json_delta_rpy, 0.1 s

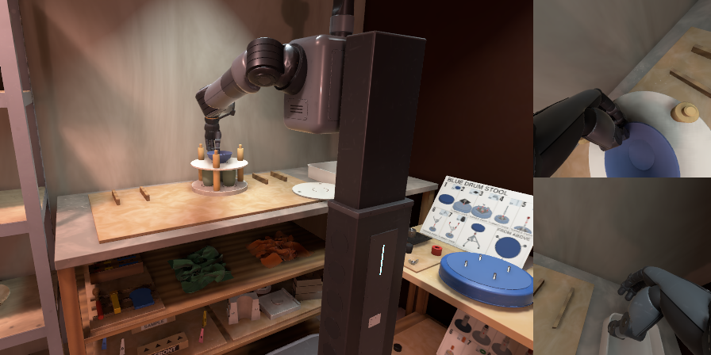R 600 -296 1083, 1 0 -100, 94 -34 1, 50, tips 17 14 123, 27 80 124, 6 80 124, -16 80 121. L 693 106 965, -42 5 -90, -89 17 43, 0, tips 17 -40 122, 24 -54 124, 6 -54 124, -13 -48 120. Base. Camera -695 681 1240, 83 -50 -25, -51 -86 2

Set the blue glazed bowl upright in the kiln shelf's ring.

{}
